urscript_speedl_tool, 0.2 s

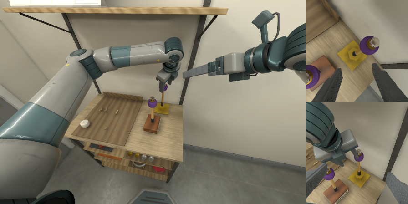R 189 204 381, -38 59 71, 92 15 37, 128. L 76 360 516, 0 91 41, 68 -30 67, 65. Base. Camera 1506, 0 69 73, 100 0 0

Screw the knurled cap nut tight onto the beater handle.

speedl(in_tool([0.000, 0.000, 0.000, 0.00, 0.00, 0.00]), a=5) # right
rq_move(0) # right
speedl(in_tool([-0.005, -0.007, -0.002, -0.01, 0.02, 0.01]), a=5) # left
rq_move(126) # left
set_base([0.000, 0.000, 0.00])
